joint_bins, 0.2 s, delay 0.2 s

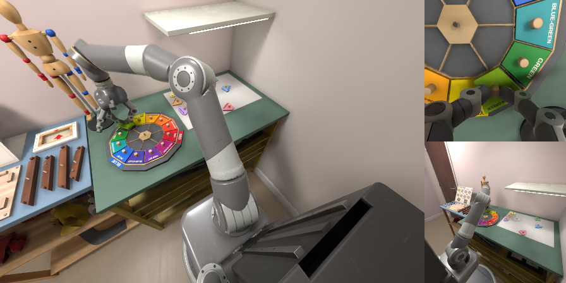R joints 12 41 55 69 -62 101 -77, 655 215 76, -1 5 -100, 10 99 4, 11, tips 0 -19 176, 30 110 168, 0 15 178, -30 109 168. Torso joints 514. Base. Camera 4 117 556, 52 -32 -79, -52 -85 0

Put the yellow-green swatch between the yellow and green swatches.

128 129 128 128 128 128 127 0 128 128 128 128 128 128 128 128 128 128 128 128 128 128 128 128
